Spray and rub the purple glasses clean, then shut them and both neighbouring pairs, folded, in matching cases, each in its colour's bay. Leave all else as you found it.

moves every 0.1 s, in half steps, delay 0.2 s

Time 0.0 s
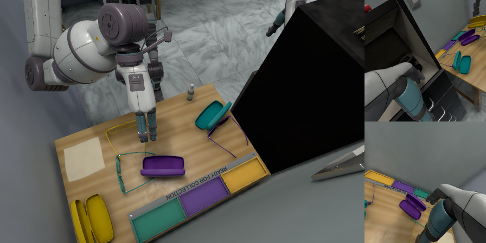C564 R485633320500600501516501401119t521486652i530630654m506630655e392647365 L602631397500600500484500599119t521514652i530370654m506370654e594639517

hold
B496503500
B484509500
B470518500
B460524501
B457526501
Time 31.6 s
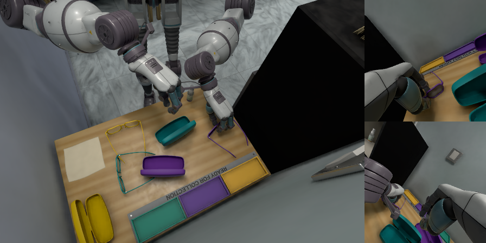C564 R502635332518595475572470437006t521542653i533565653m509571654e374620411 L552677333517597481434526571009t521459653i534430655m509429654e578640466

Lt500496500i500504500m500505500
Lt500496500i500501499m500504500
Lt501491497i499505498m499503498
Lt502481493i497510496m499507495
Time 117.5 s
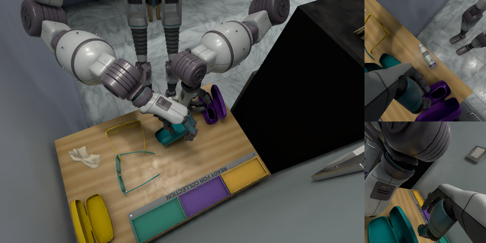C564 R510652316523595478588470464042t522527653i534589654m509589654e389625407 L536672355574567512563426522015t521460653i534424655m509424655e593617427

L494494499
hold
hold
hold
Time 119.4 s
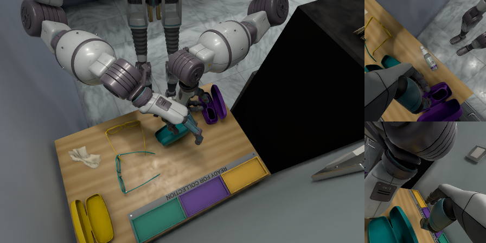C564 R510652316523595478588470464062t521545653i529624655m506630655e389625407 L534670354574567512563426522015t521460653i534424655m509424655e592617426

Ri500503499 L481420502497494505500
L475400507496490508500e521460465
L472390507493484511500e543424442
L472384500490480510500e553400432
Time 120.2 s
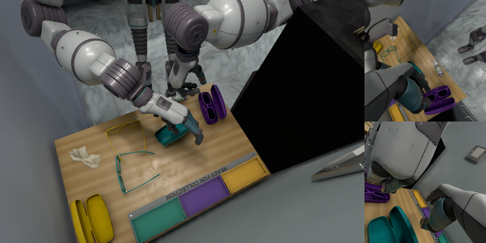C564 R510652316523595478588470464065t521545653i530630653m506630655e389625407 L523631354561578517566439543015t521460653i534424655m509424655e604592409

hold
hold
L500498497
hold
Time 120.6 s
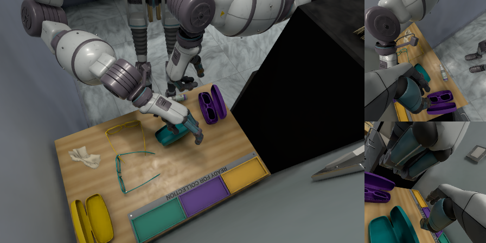C564 R510652316523595478588470464065t521545653i530630653m506630655e389625407 L522629354558580518566441546015t521460653i534424655m509424655e606589408

Le493512503
Le483532511
L498500501e473550517
Le467556519
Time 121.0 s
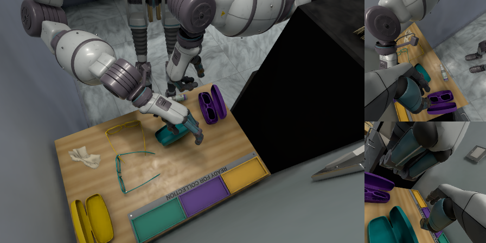C564 R510652316523595478588470464065t521545653i530630653m506630655e389625407 L523628354558580518567441546015t521460653i534424655m509424655e605591409

Le464554519
L499500498e464552519
Le463550517
hold
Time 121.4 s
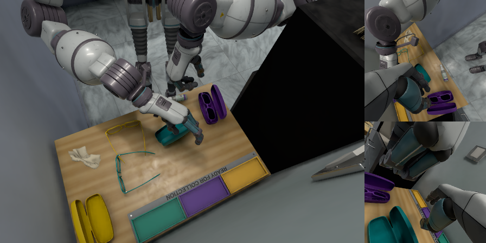C564 R510652316523595478588470464065t521545653i530630653m506630655e389625407 L522628354557580518567442546015t521460653i534424655m509424655e598603413

Le490512503
hold
hold
hold
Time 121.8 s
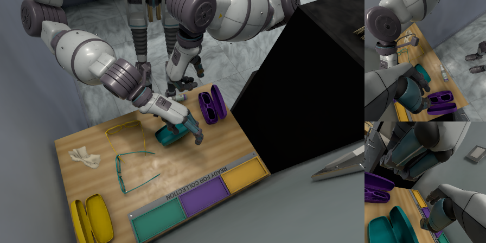C564 R510652316523595478588470464065t521545653i530630653m506630655e389625407 L522628354557580518567442546015t521460653i534424655m509424655e594607415

R498500504 L497492497498498501500
R488500520500490500500 L487462477490484510500e518468481
R480500539502476499500 L476430455482468522500e535434464
R491500562503462500500 L476422435477458529500e541424465
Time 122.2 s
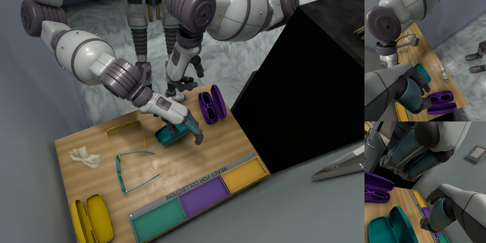C564 R510652317523595478589470465065t521545653i530630653m506630655e387625408 L522627353556581518566443548015t521460653i534424655m509424655e595605413

R506508575507454502500 L479442432477460529500e525456483
R510506554505468503500 L489468455485474520500
R506500521
L500500497
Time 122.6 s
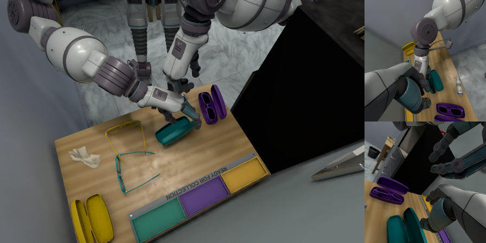C564 R509653330528595486595471489065t522545653i530630653m506630655e381620405 L516614341536592517559464572015t521460653i534424655m509424655e600595408

R500500500502498499500
hold
L500500500
hold
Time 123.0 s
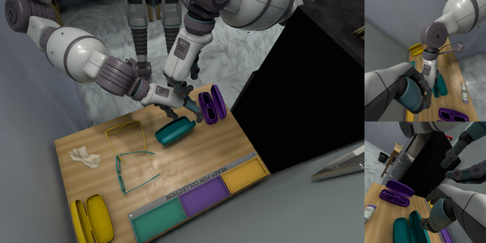C564 R509653331528595488595471492065t521545653i530630653m506630655e381620405 L516613340534593517558465574015t521460653i534424655m509424655e600595408

Le482526507
Le462552513
L497500500e450562515
Le446558513
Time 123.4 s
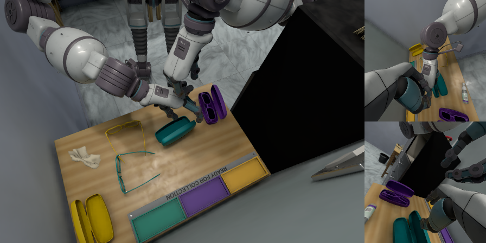C564 R509653331528595488595471492065t522545653i530630653m506630655e381620405 L516613340533593517558466574015t521460653i534424655m509424655e596600409

Le442556514
Le439556513
Le442548514
hold
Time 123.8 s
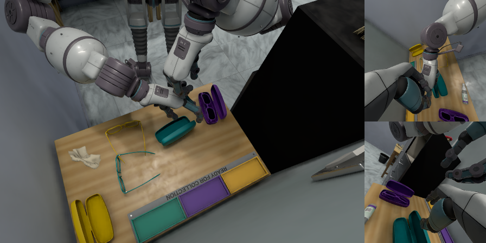C564 R509653331528595488595471492065t521545653i530630653m506630655e381620405 L516613339533593517558466574015t521460653i534424655m509424655e584612413

L497498500
hold
hold
hold
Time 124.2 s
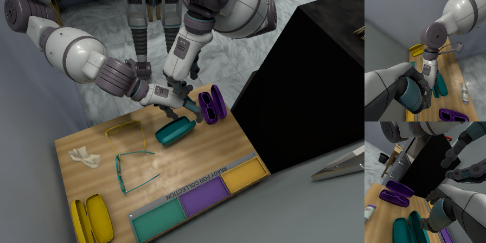C564 R509653331528595488595471492065t522545653i530630653m506630655e381620405 L516613340533593517558465574015t521460653i534424655m509424655e580616413

R529504536504482505500 L497490458489482512500e519484492
R559510573506466511500 L495482417479466525500e536466484
R581512581506464513500 L500486392477460529500e520476486
R582514570507470515500 L504496394479464528500e493500495
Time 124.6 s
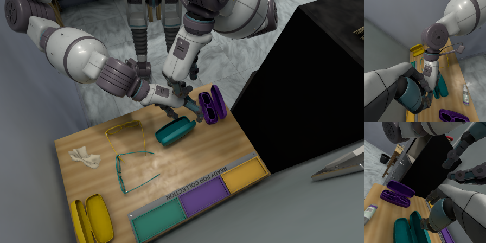C564 R513654337527596492596473499065t521545653i530630653m506630655e385620402 L515612334527595515553472580015t521460653i534424655m509424655e584612411

R554510544505482509500 L500500430484478518500
R518502516503494503500
L496498498496498501500
hold
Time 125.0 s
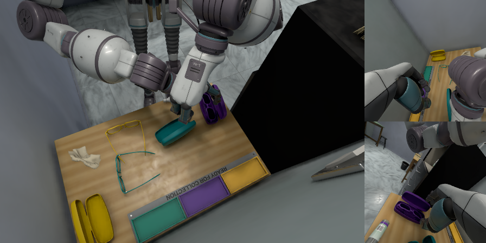C564 R526656349519598499597481516065t522545653i530630653m506630655e394620397 L515611316510599508538489592015t521460653i534424655m509424655e582612410

hold
R502502499
R502502499 L503500497
R502502499 L502500499
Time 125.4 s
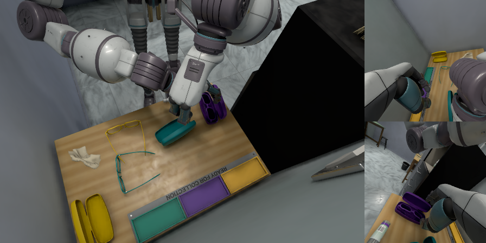C564 R526656349520598499597480515065t521545653i530630653m506630655e394620397 L514611316510599507537490592015t521460653i534424655m509424655e582612411

hold
hold
hold
R539510523502494506500 L506508454493490508500
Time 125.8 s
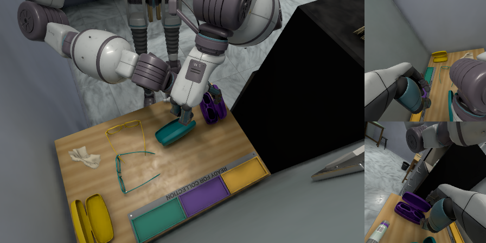C564 R526656349520598499597480515065t522545653i530630653m506630655e395620397 L514611316510599507537490592015t521460653i534424655m509424655e582612411

R576520544503488510500 L512514410488480514500
R581522543503488510500 L517516409488480514500
R558516528502492506500 L514512432492486509500
R530506515 L507506464494492505500
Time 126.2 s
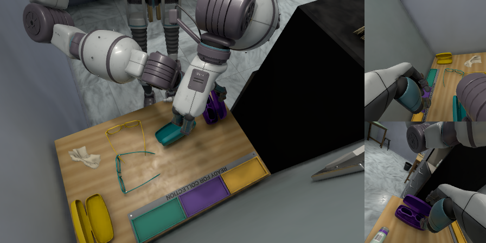C564 R536659355515599502597485520065t522545653i530630653m506630655e405621394 L516613305503600503529496595015t521460653i534424655m509424655e579613409

hold
R497498503500500500500
hold
hold
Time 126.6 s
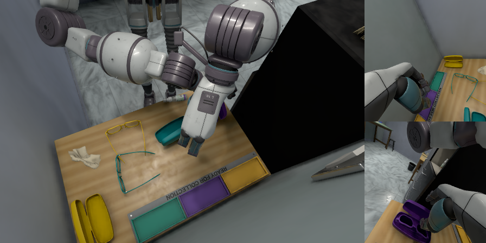C564 R541660357514599503596486523065t521545653i530630653m506630655e409621394 L517614298499600500525500597015t521460653i534424655m509424655e578613408

R502502499
hold
hold
hold
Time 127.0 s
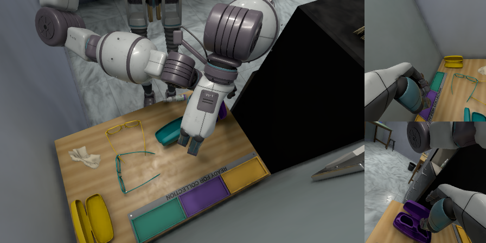C564 R541660357513599503596486523065t521545653i530630653m506630655e409621394 L517614298499600500525500597015t521460653i534424655m509424655e578613409

hold
hold
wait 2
R498498501 L497498500
hold
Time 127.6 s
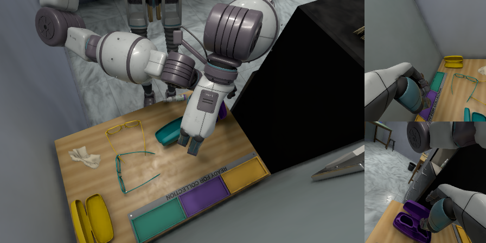C564 R541660357513599503596486523065t521545653i530630653m506630655e409621394 L517614298499600500525500597015t521460653i534424655m509424655e578613409

hold
hold
R501510502500498500500
R501518502500496500500
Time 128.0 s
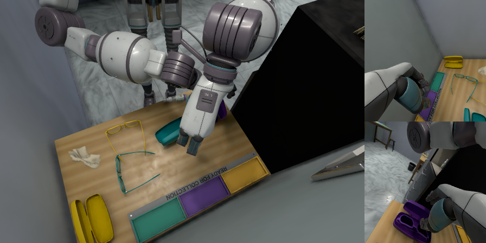C564 R541660357513599503596486523065t521545653i530630653m506630655e409621394 L517614298499600500525500597015t521460653i534424655m509424655e578613408

R497520503
R492514499
R485510497
R481506495
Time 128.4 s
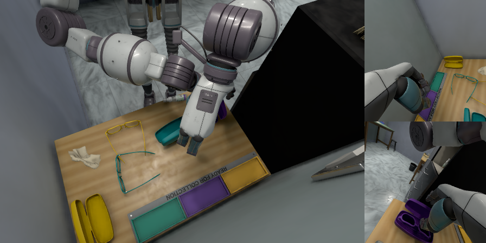C564 R540664358513599504596486524065t521545653i530630653m506630655e409622394 L517614298499600500525500597015t521460653i534424655m509424655e578613408

R477504493
R475502492
R474500493
R471502493i500498501m499498500
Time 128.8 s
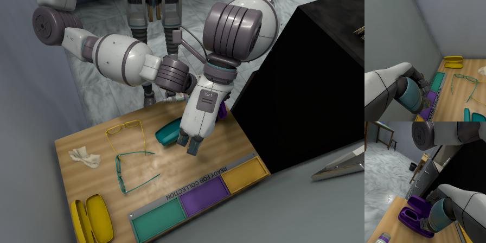C564 R536664356514599503596486524066t521545653i530630653m506632654e405621395 L517614298499600500525500597015t521460653i534424655m509424655e578613408

R470506491i500495502m499497500
R471508493i501497501m499495500
R477512493m499494501
R482514494i501502499 L500500500
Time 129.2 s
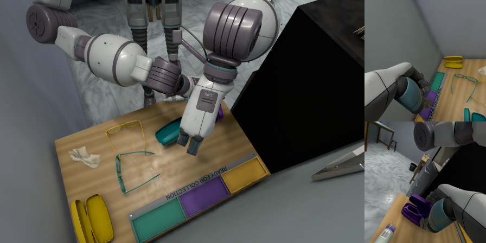C564 R529664355515599503596485525062t521545653i530626655m506629654e400621396 L516614298499600500525500597015t521460653i534424655m509424655e578613408

R490512498i501508497m499497502
R497506500i501514495m500501502
Ri500508497m501504500
Ri499501500
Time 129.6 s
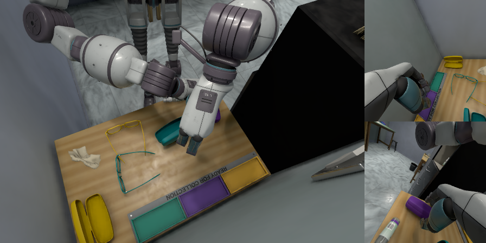C564 R527666354514599504596486524065t522545653i531633652m505628656e399621397 L517614298499600500525500597015t521460653i534424655m509424655e578613408

R503502500t500502499
R515510503500500497500i500497501m500501499
R532518508501500494500i500497501
R547528514502498493500t500501499
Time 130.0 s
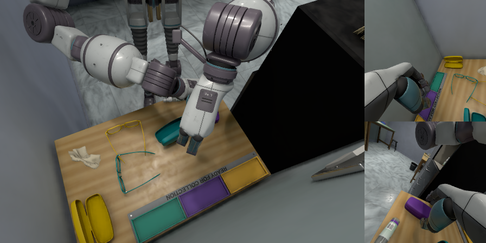C564 R529667355515599504596485524063t522547652i530630653m506630655e400621397 L516614298499600500525500597015t521460653i534424655m509424655e578613408

R554530513502498493500i500497501
R539534510501500494500t500501500i500498501
R517536505t500501500
R501538502t501501500i500501500
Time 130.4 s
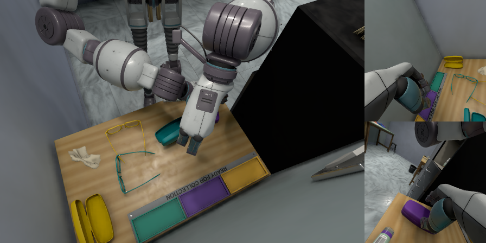C564 R539673357519598505595481525060t522548651i530627654m506630654e407625399 L517614298499600500525500597015t521460653i534424655m509424655e578613408

R500544503t501500500i500502499
R503544503t501498500
Rt502495501i500503499
Rt502496502i500504499
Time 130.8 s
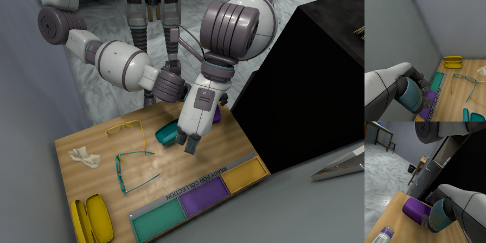C564 R537675356520598504595480524052t522556646i530625655m506630654e407625400 L515614299500600500525500597015t521460653i534424655m509424655e577613409

Rt503496503
Rt502497502i500502499
hold
Rt498501500i500497501
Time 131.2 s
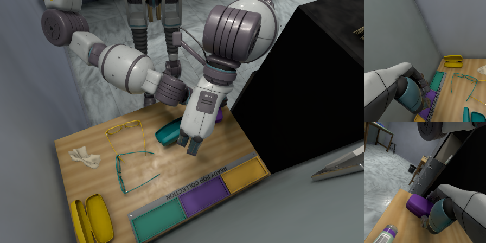C564 R539679357519598505595480525061t525550649i530631653m506630654e408627401 L517614298499600500525501597015t521460653i534424655m509424655e578613408

Rt497500500i500497501
Rt496500500
R497500500t496499500i500497501
Ri500497501
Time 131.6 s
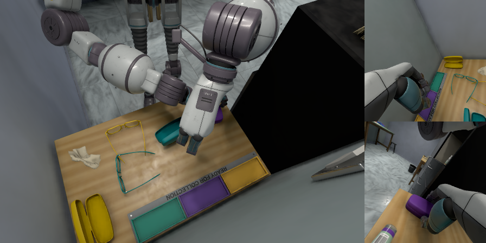C564 R539679357519598505595480525060t522549650i530629654m506630654e408626401 L516614298499600500525501597015t521460653i534424655m509424655e578613408

R498500501
Rt502499500i500497501
Rt504498501i500497501
Rt507510498i501500500m500492501
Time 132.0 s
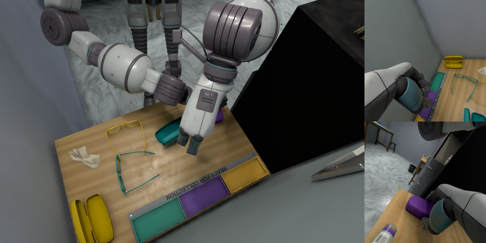C564 R538679357519598505595480525061t520547650i530628654m506630654e408626401 L516614298499600500525501597015t521460653i534424655m509424655e578613408

Rt506511497
Rt503510497m500492501
Rt499507498i500496501m500492501
Rt495507497
